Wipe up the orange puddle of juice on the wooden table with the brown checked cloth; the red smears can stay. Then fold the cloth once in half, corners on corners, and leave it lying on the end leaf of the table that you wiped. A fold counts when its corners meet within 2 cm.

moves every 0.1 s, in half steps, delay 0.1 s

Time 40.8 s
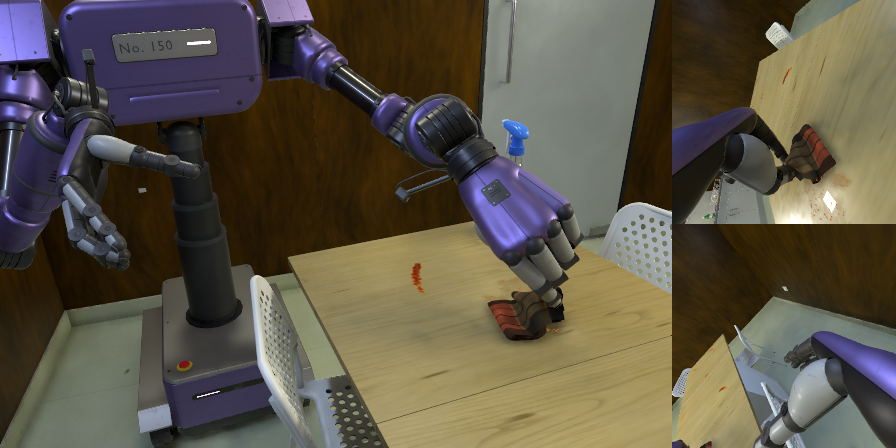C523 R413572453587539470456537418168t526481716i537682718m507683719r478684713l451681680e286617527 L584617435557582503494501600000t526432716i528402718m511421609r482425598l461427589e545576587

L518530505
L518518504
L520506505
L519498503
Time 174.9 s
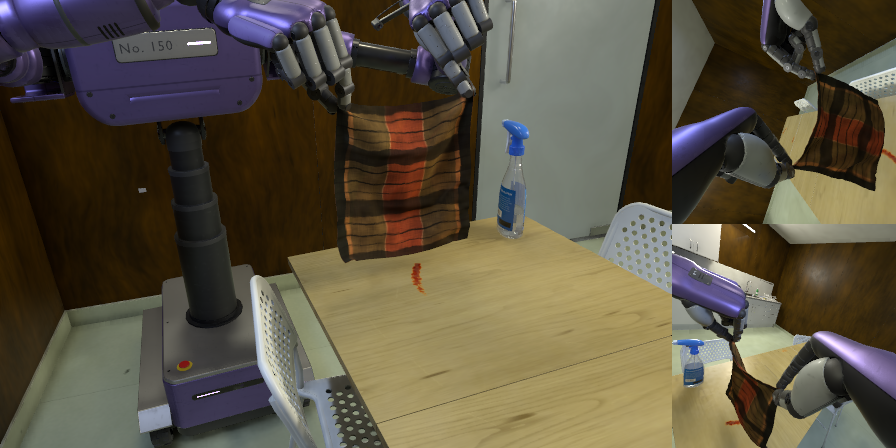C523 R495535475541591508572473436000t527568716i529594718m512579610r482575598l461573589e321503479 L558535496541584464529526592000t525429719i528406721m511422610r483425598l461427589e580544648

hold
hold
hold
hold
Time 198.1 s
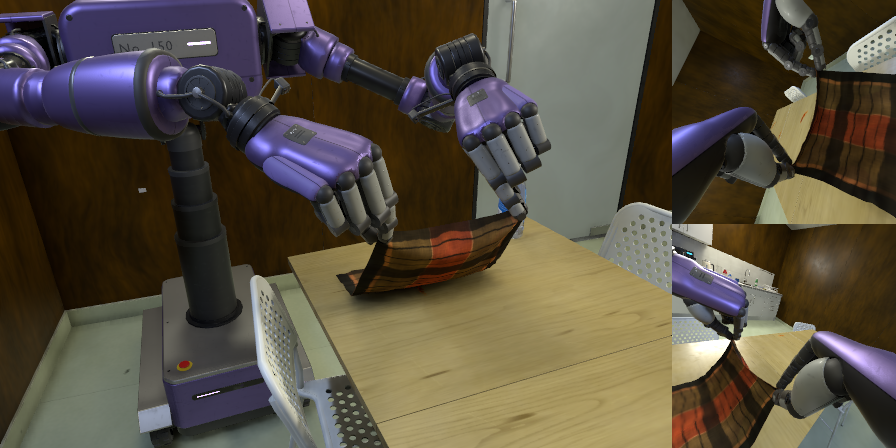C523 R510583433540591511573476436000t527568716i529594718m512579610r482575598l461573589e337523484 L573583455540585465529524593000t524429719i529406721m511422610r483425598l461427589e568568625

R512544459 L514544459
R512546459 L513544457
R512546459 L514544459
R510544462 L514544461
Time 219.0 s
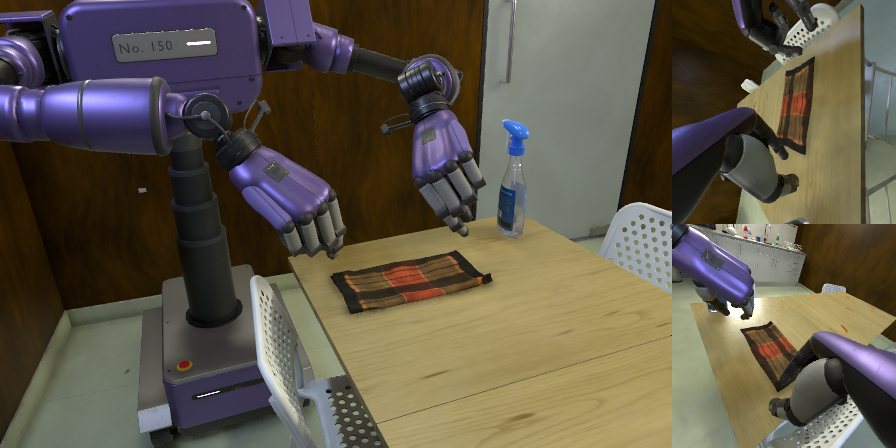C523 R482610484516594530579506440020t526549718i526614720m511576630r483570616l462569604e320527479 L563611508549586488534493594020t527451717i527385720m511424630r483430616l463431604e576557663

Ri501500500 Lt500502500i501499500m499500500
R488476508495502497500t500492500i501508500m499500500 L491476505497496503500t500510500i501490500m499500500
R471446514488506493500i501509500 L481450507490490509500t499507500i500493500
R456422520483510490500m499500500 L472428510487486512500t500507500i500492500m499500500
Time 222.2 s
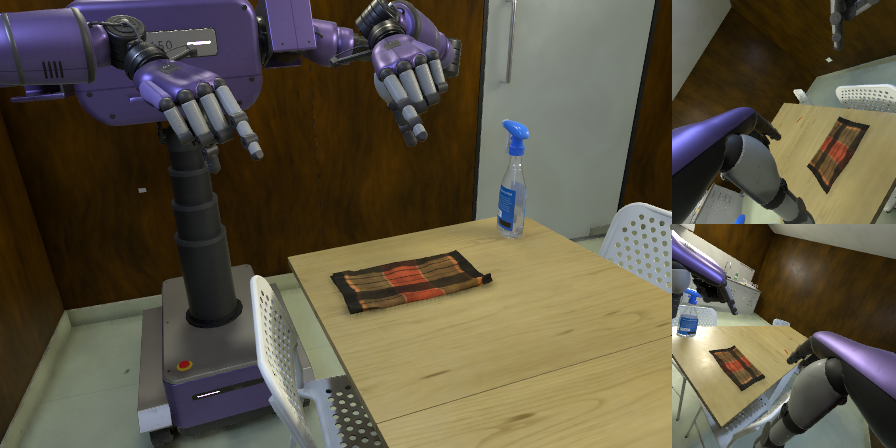C523 R441564495535593490561468427122t526481716i527683717m511576630r483570616l462569604e283505476 L537564520530591470504530595122t526519716i526318717m510424630r483430616l463431604e580538677

hold
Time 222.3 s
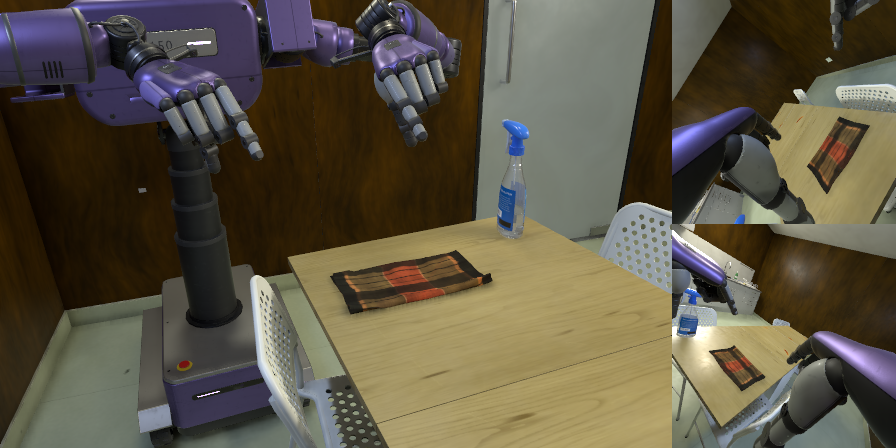C523 R441564495535593490561469427122t526481716i527683717m511576630r483570616l462569604e283505476 L537564520530591470504530595122t526519716i526318717m510424630r483430616l463431604e580538677

hold
hold
hold
hold
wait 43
done
